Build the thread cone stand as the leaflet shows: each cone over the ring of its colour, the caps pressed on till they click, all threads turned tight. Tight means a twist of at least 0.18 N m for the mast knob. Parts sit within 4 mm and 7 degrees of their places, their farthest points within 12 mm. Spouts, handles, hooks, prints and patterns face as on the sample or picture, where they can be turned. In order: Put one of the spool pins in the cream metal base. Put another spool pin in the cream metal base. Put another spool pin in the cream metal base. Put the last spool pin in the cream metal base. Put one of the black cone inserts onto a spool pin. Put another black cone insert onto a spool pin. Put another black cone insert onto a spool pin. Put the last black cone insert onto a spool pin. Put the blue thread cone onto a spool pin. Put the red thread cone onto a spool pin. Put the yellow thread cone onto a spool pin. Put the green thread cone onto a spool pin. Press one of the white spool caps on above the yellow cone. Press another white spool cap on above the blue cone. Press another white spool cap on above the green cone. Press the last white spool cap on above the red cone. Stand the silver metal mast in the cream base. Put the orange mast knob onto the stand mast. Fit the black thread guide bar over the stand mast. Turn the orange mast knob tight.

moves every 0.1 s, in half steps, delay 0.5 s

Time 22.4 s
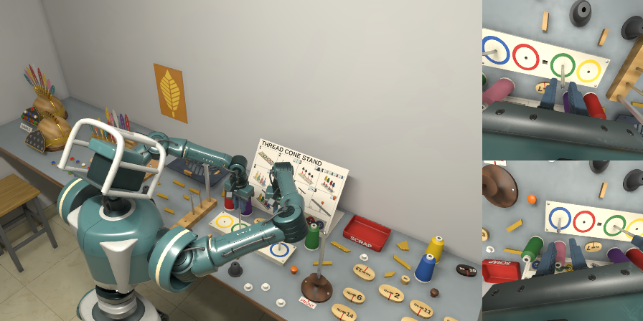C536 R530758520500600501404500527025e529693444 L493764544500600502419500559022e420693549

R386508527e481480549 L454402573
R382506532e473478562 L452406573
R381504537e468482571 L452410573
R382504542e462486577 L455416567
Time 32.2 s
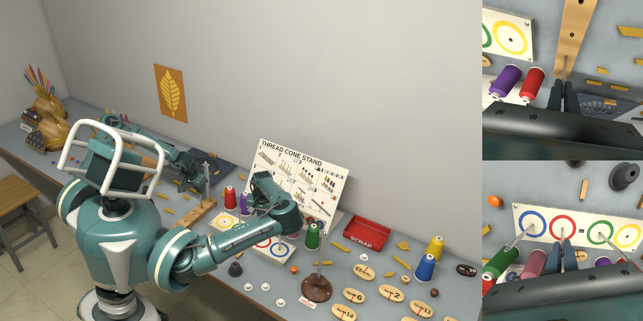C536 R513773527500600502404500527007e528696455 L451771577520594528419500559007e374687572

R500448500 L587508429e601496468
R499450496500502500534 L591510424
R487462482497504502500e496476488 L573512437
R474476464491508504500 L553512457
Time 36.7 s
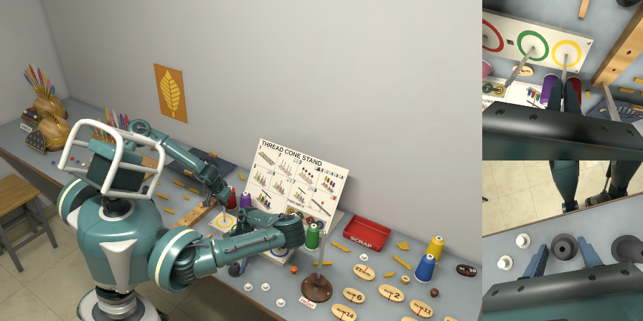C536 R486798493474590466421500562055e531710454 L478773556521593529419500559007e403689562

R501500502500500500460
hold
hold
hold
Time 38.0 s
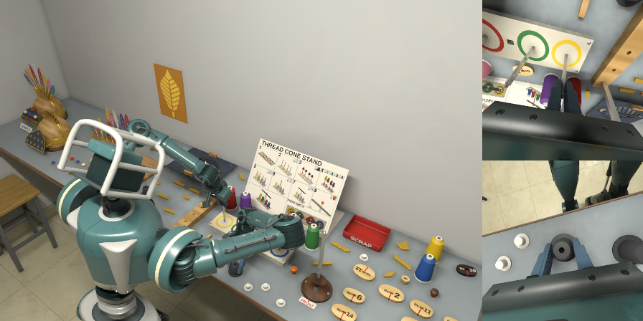C536 R486798493474590466421500562036e531710454 L477773556521593529419500559007e402689562

R509410506 L501500502
R521392512498502501500e498448474 L500492500499500498505
R545390524e496452481 L499474498
R568400539500502500500e495460486 L497454500
R583416549506508495500e494468492 L496438498497494502500
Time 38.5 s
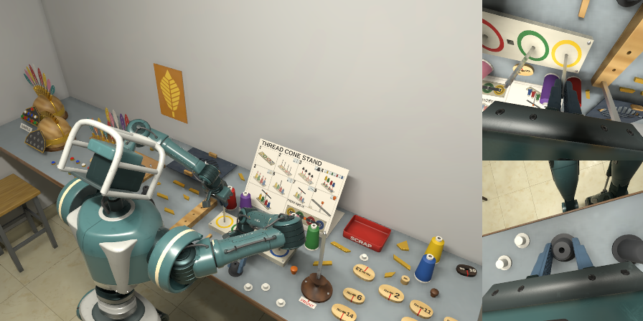C536 R487794494474590466421500561036e531708452 L477773556521593529419499559012e403689562

R590426555513516488500e494472495 L486438495494484505534
R597440558515520484500e494478499 L466452488486468508500
R604454558517520483500e495486506 L445472479478454511500
R609474554514520482500e493490515 L436496473474446512500
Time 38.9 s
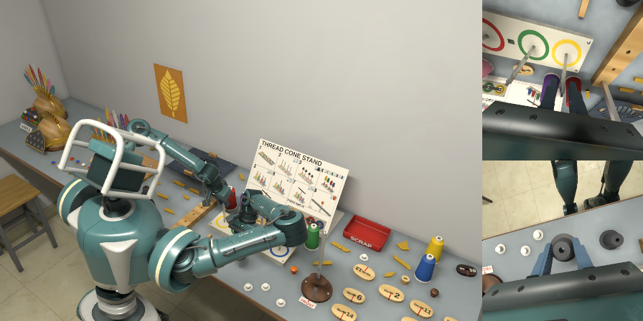C536 R494772497473590466422500562036e530698447 L477769557521593529419500559021e401686562

R607494548514520482500 L433512470473444510500
R589508537511516485500 L436524470472444506500
R563514526507510490500 L442532471471444501500e459510522
R532512514 L448536473470446500500
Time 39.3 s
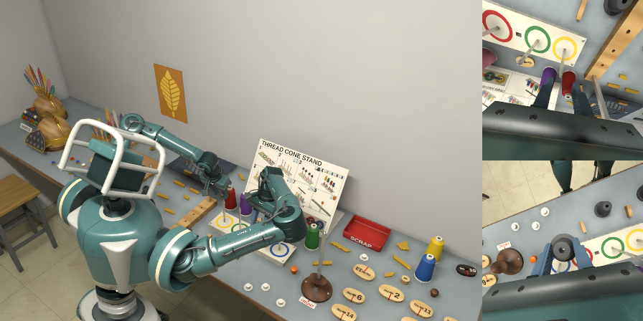C536 R513757509477595478429500571036e529693447 L472758554513596524410501544043e397681561

L452536475470446497500
L455538476471444494500
L458542476471444491500
L462546478473446487500e434522521
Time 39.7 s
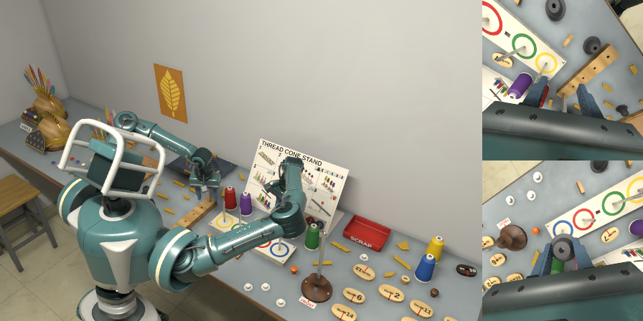C536 R534756519486598489439500580036e528694451 L459761548501600506400501504055e389682565

R500500500 L464550482477446485500e436524517
L472552486478448484500e442530515
L480554490480452483500e445544516
L491548494485462486500e456550515
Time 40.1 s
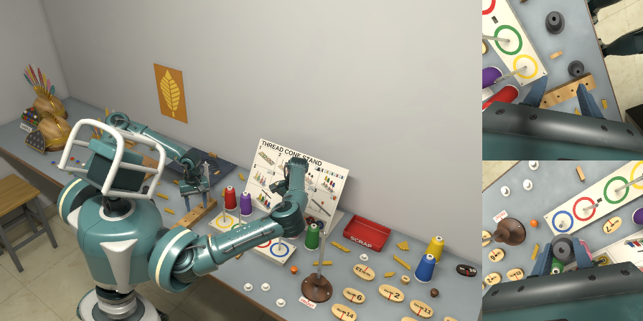C536 R536757520487599490440500580036e528695451 L448769542507599486407501463055e377688571

L498536497490474490500e471548511
L502518499495486494500e486528505
Le494510502
hold
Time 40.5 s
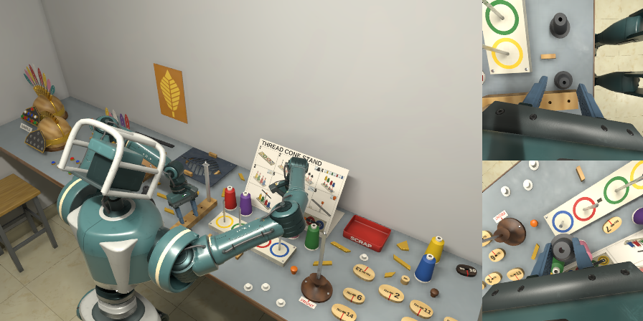C536 R536757520487599490440500580036e528695451 L442780539526593475428501431055e364695575

hold
hold
hold
hold
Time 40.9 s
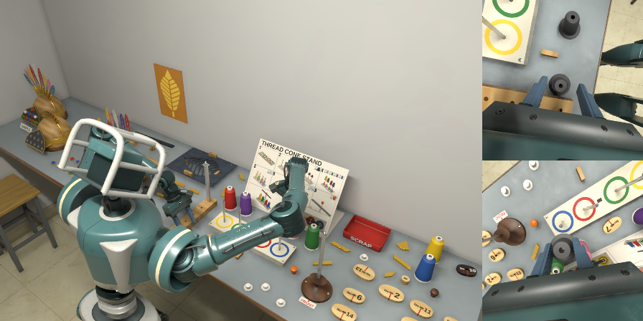C536 R536757520487599490440500580036e528695451 L441786538536590474441501419055e360701576

R499500498
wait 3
R479506488
R462512476
R460518472500500497500
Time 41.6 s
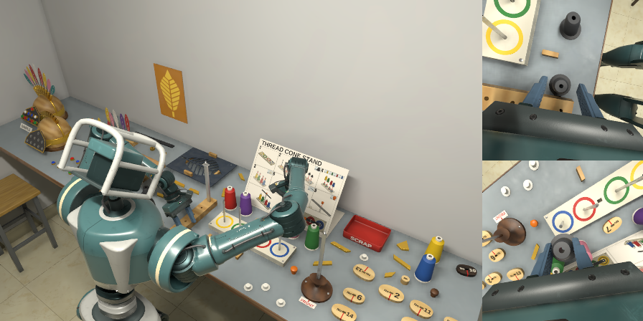C536 R536757520487599490440500580036e529695451 L441786538536590474441501419055e360701576

R470520480
R485518489
R495516496
R499514498
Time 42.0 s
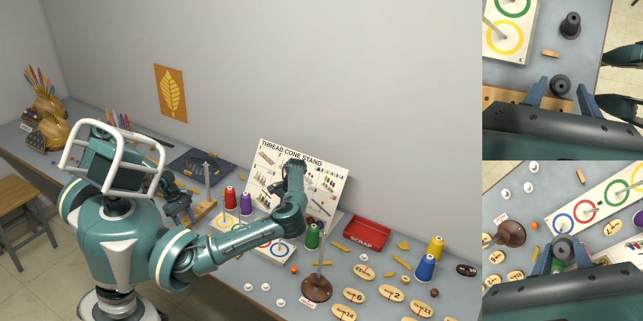C536 R532758517487599490440500580036e529695448 L441786538536590474441501419055e360701576

R499514498498500504500
R503510500489500513500
R505506504482500523500
R504504505478500528500
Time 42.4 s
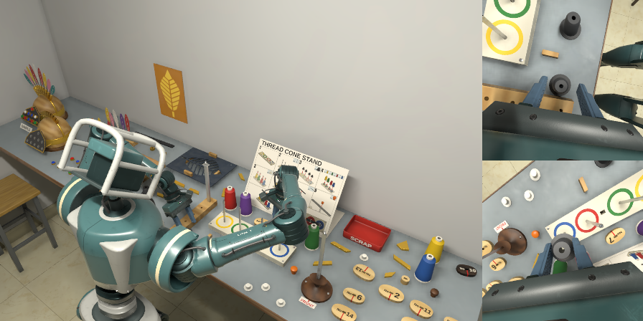C536 R528762514488599490440501580036e530695445 L441786538536590474441501419055e360701576

R502504503480500527500
R501502502487500517500
hold
hold
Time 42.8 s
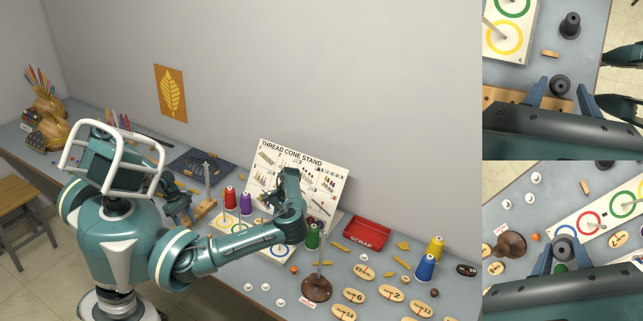C536 R529764514479596483440501580036e530698450 L441786538536590475441501419055e360701576

R499500498500500500500
R500506500 L500506500
R500528500 L500526500e501530504
R500552500e500518507 L500546500e505546506
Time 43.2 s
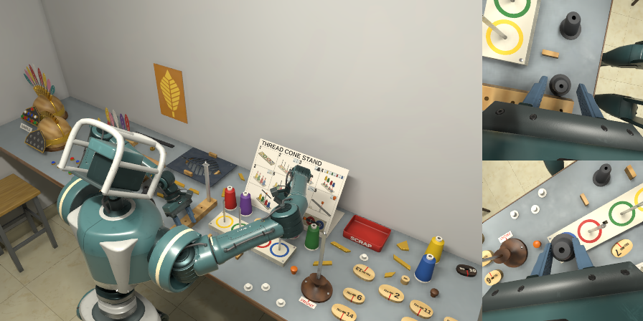C536 R529765515467591474440501580036e529702457 L441786538536590475441501419055e360701576

R500576500e500528510 L501556502
R500590500e501540514 L501550502500500500460
R502586499e499540513 L500530500500500500460
R502572499e498534511 L499510498500500500460
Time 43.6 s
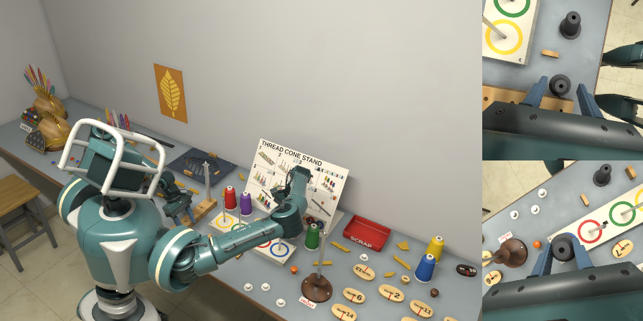C536 R529767515467591474440501580036e529703457 L441788538536590475441501420055e360704577

R500550500 L500502500500500500460
R500532500 L500500500500500500463
R501514502
hold
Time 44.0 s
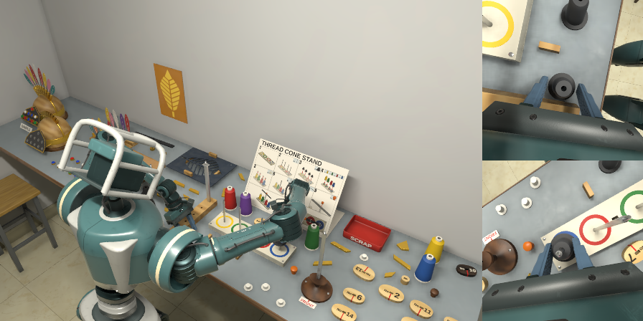C536 R529784515466590474440501580036e529710460 L441798538536590474441501419045e362710578

hold
hold
R499502498500500500511 L500476500
R502498499500500500518 L501450502
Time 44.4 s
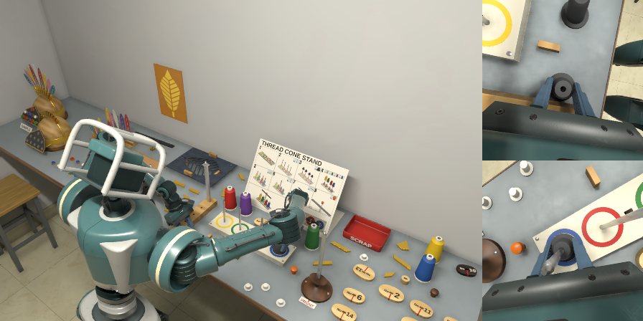C536 R529792515466591474440501580036e528714461 L441798538536590474441501419036e362710578

R509476506 L511424509501498502500
R518452514 L526410518502498503500
R525432521 L541408532507494510500
R528420524500506500500 L556414543511488515500e551440488
R522410523500524500500 L565424549511486519500e568444485
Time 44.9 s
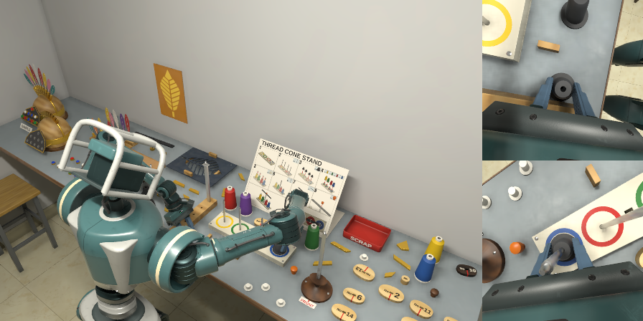C536 R529792515466591474440500580042e528714461 L441795538536590474441501419036e361708577

R508406521500544500500 L571430550511486519500e577454481
R478416511501556502500 L573440548512486516500e579464477
R448434496501558502500 L569448546511488515500
R422460485500562500500e519460407 L556460536508490511500
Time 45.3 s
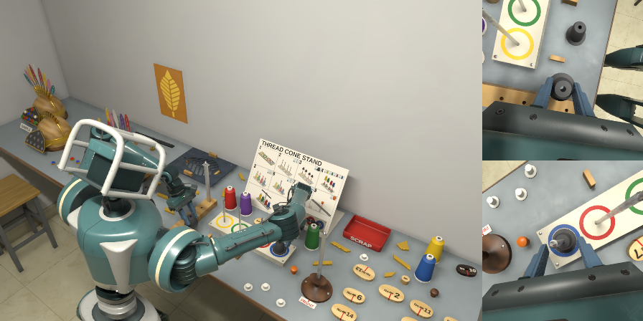C536 R533781518466591474440500580054e527710464 L448776544533592479444501417036e365697575

R404480481500568500500e514464401 L541474525506494508500
R396496480501574502500 L522488513
R394506481501574502500
R396516487501574502500
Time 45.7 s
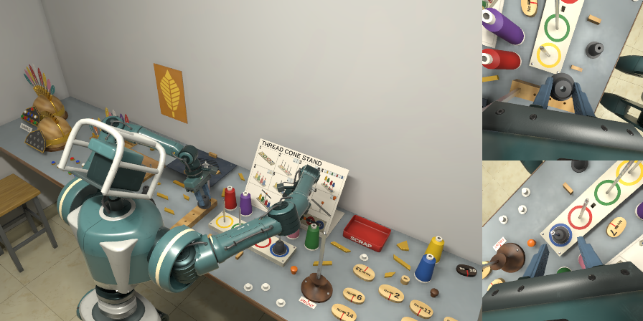C536 R532763521459590487470500595054e529701455 L463762554521597489452501412036e382689571

R398522493501574502500e500502453
R406526497501570502500
R415526503501564502500
R425530505501558502500
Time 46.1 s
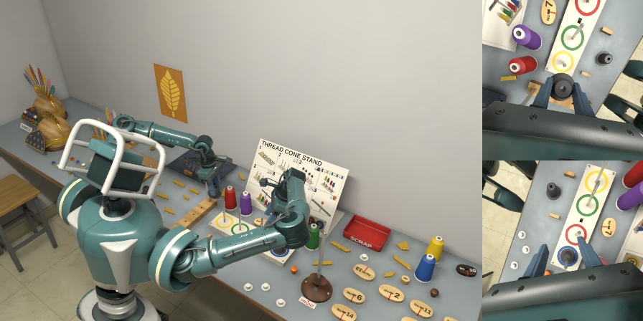C536 R512759517459591509520500598054e531696436 L470757559516598493456501410036e388688568

R436532507500552500500
R441536508500548500500e491480559
R447542509500548500500e498512568
R451554511501550502500e505552575
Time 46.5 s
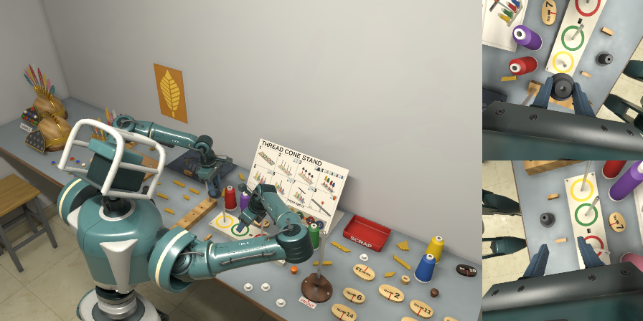C536 R491763515468590529566499575054e531694430 L470757559517598493456501410036e388688569

R455562513501548502500e508578576
R471560511503540500500
R488550507503530500500
R495528504
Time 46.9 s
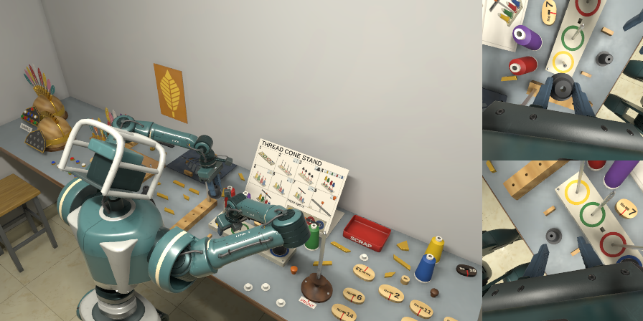C536 R477771516481590539589499546054e529690442 L470757559517598493456501410036e388688568

R498510501500506500500
hold
hold
L514504495500498503500
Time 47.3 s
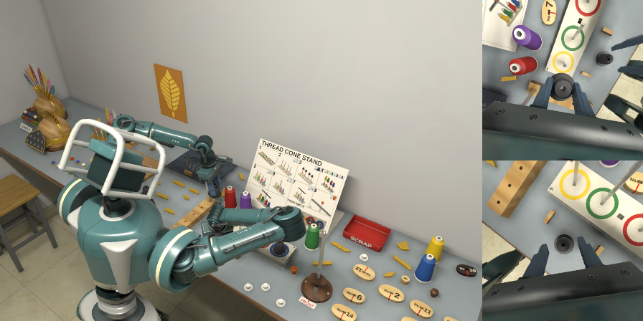C536 R469783518493590543599499517054e529705456 L470757559517598493456501410036e388688568

L528508487
L539510482501500502500
L539512482501500502500
L528514484
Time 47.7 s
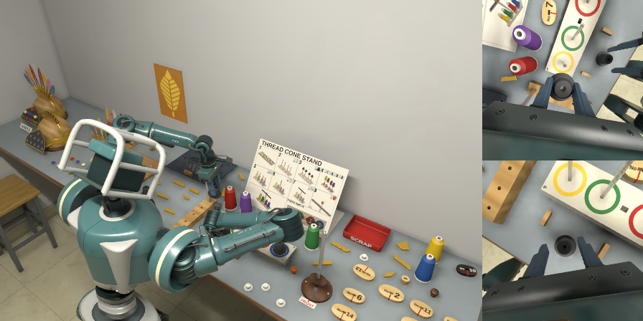C536 R468786519495590544599500512054e529706457 L470757559517598493456501410036e388688568

L516516491
L506514498500500500500
L502514499
L502514499
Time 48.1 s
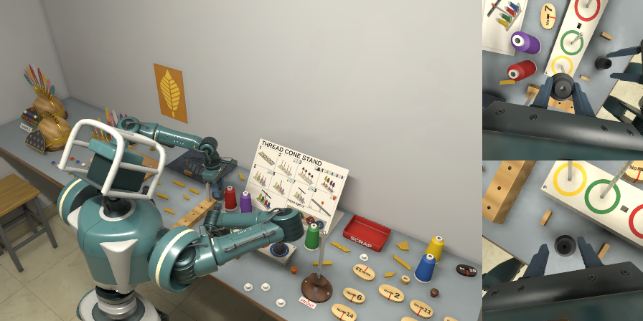C536 R468786519495590544599500512054e529706457 L476759556515599493456500410036e396690566

L500514500499500498500
L498510501492500486500
L495506504487500472500
L495504504484500467500
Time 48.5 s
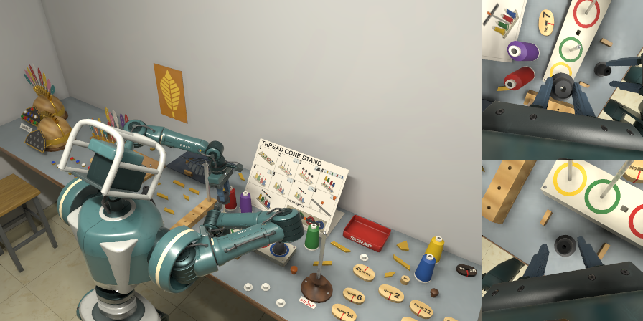C536 R468786519495590544599500512054e529706457 L479762555514599493456500410036e399692565

L496504501485500469500
L498502501490500480500
hold
L500500500
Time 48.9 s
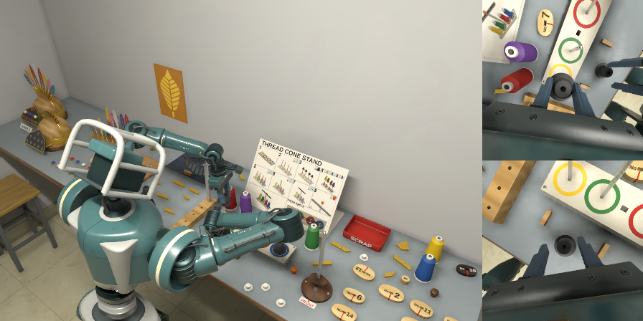C536 R469786519495590544599500512054e529706457 L479765554521597490456500410036e393694569

hold
R500504500 L500506500
R500524497 L500526500
R499548496 L499552498e507518502
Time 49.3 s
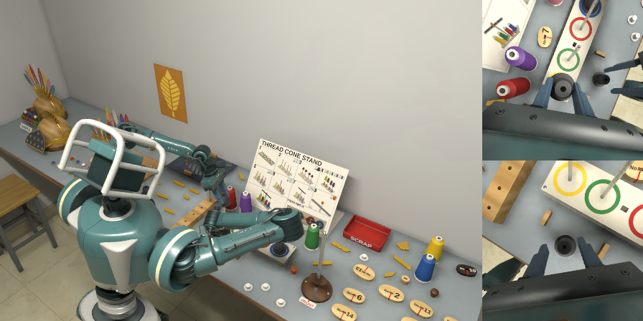C536 R468786519495590544599500512054e529706457 L478765555539590482456500410036e385699573

R499556498 L497578500499500498500e510528503
R500552500500500500460 L498590501500500497500e508540504
R500532497500500500460 L498586501e510544503
R502510499500500500460 L499570498
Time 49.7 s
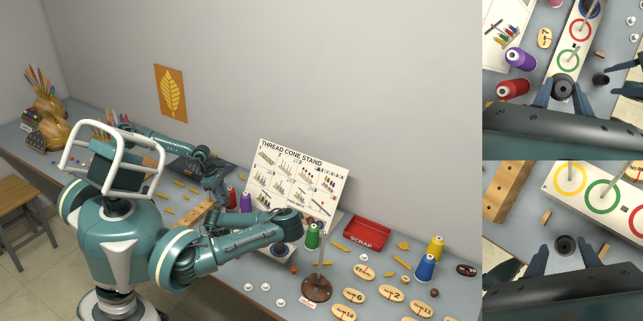C536 R468786519495590544599500512054e529708457 L478766555538591482456500410036e385700573

R500500500500500500460 L499550498
R500500500500500500463 L500530500
L500514500
hold
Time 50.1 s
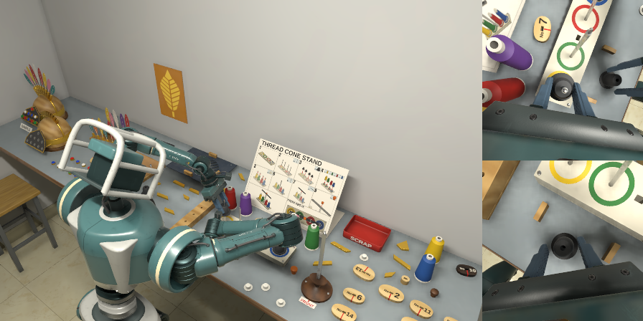C536 R468797518495590544599500512048e529715459 L478783555539590482456501410036e388708574

hold
hold
hold
L500500500
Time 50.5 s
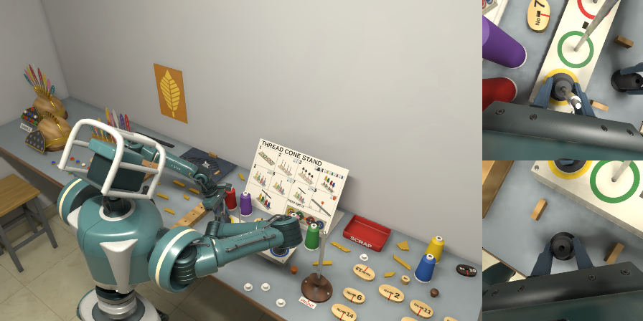C536 R468798518495590544599500512036e529715459 L478792555539590482456501410036e389711573

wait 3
R500474500 L500500500500500500511
R498450501500502500500 L498498501500500500518
R498436501496518501500e493454508 L491480504
R496430501490536500500 L479458508
R494416502486552501500 L472440513
R493412498482562503500 L468436514
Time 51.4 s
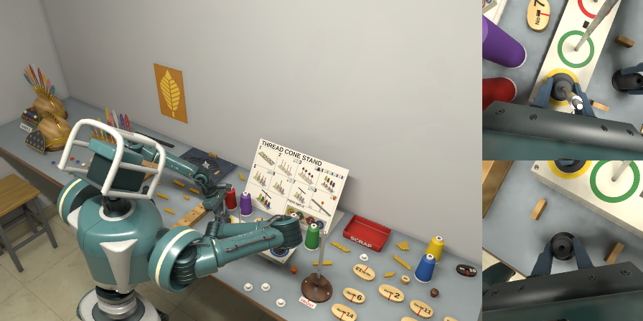C536 R468798518495590543599500512036e529714458 L478792555539590482456501410036e389711573

R493424498485554503500e477450529 L465446513500494500500
R494442499490536503500e480456517 L459462515500486500500
R497470500494518502500 L440476526500472500500
R499492498498506501500 L421484541500456500500
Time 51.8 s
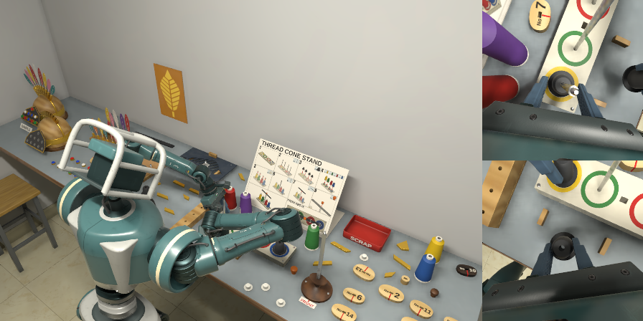C536 R468783518502592540600500494036e527704462 L475786556539590482456501410054e384707575

L411492558500444500500e408466496
L411500568500440500500e409488495
R501500502 L417506580500436500500e412512495
L425510590498434501500e422528495
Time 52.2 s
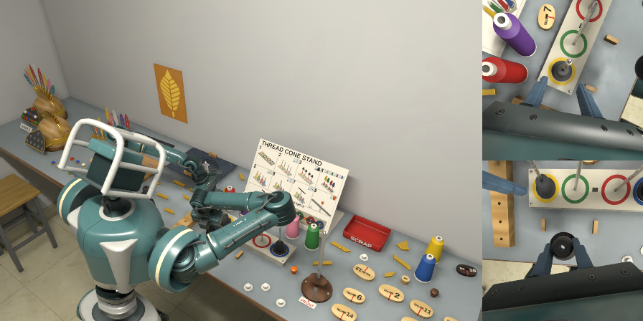C536 R467768518512595528592500461036e523695466 L466776559541590485463501407054e372700576

L434512596498436501500e436530494
R500500500 L442512600500436500500e456524495
L451514605500440500500e478512497
L461512603500446500500e497506500
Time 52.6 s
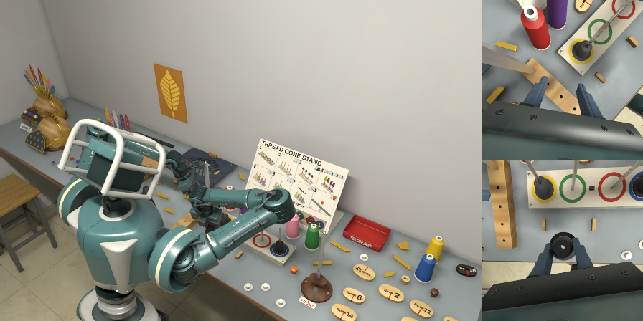C536 R467768517512595528592500460036e523695466 L448775572544590503504501400054e352698575

L476510582500458500500e507504502
L488506558502472499500e512500503
L494504529502486499500e510502503
L497500510
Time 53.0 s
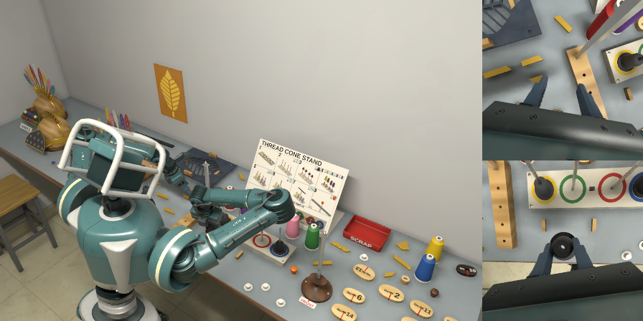C536 R467768518512595528592500460036e523695466 L434777593538590522549500413054e342703574

hold
hold
hold
hold
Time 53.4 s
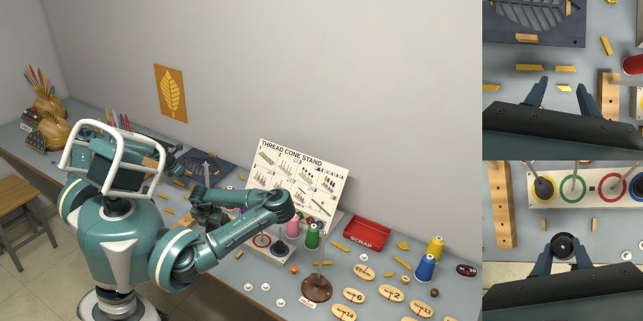C536 R467768518512595528592500460036e523695466 L429779609531590531571500430054e344703574

L503500500
hold
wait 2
B500499501
B500496502
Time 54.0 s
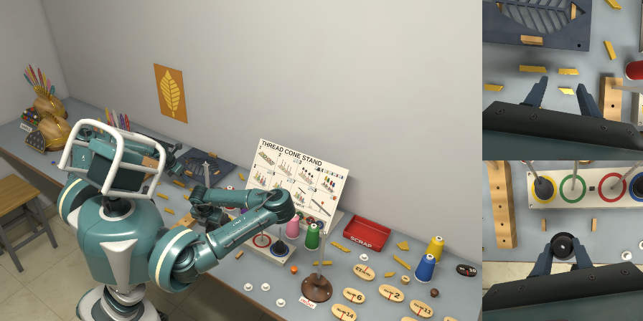C536 R467768518512595528592500460036e523695466 L429779609531590532572500430054e344704574

B500492505
B501488508
B501484511
B501480513
B501476516
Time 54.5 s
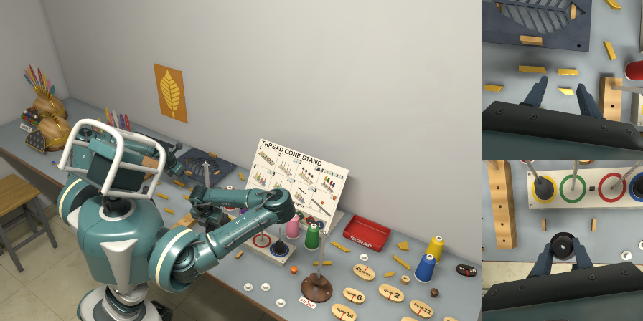C536 R467768517512595528592500460036e524695466 L429779609531590532572500430054e344704574

B501473518
B501470520
B502468521
B502466523
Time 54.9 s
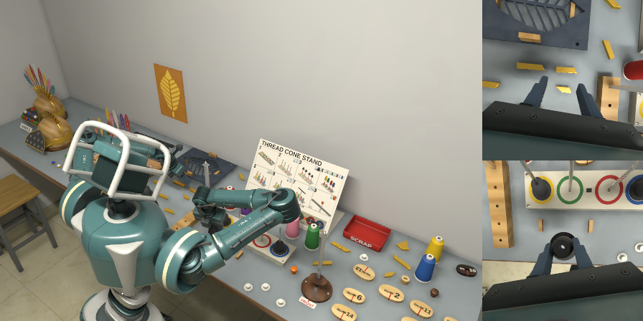C536 R471768516511595528593500463036e529695466 L430779606530590533574500432054e346704568

B502464524
B502463525
B502462525
B502461526
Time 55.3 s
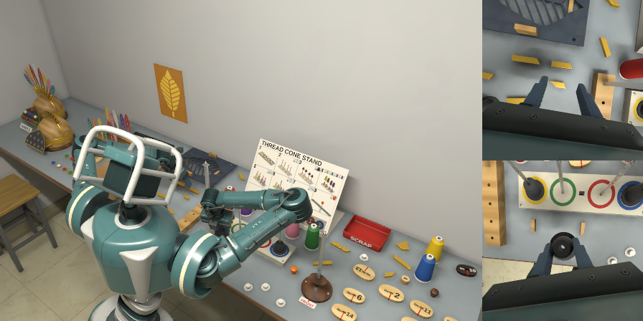C536 R478768513509595529595500469036e539695466 L431779600528589535578500437054e350704558

B502461526
B502462526
B502464524
B502465523
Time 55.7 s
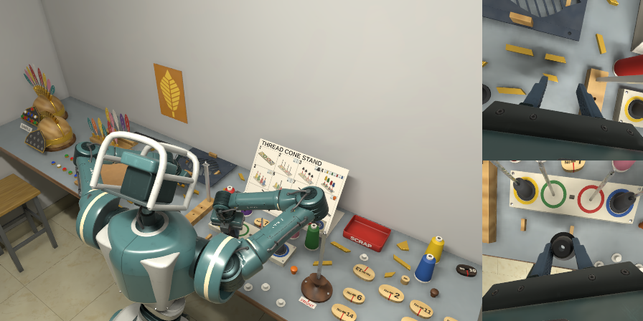C536 R488768509507595529597500477036e551695468 L435779593525589537583500444054e356704545

B502466522
B502469521
B502472519
B501475517
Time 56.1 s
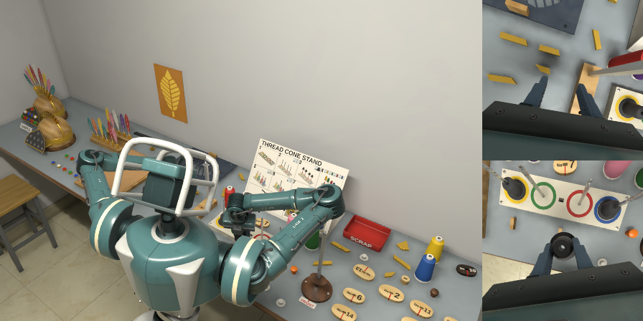C536 R496768507505595530599500483036e564695470 L437779587523589538586500449054e363704533

B501478515
B501482512
B501486510
B500490507
